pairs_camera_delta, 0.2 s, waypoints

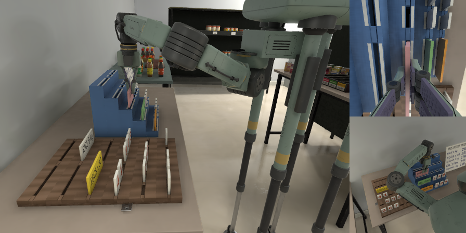R -179 -114 897, -3 92 38, 100 0 7, 5. Base. Camera 400, 3 -92 -38

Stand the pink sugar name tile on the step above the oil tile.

position x=+0 y=+3 z=+1 grip=-5
